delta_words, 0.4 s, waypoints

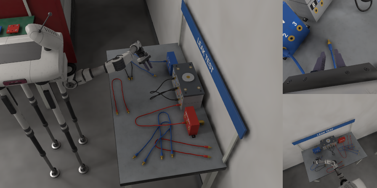R 43 1561 1604, 48 76 -43, -66 0 -75, 29. Base. Camera 1621, -1 76 64, 100 2 0

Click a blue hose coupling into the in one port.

R right 9 down 9 near 9 tipaway 0 B500500500
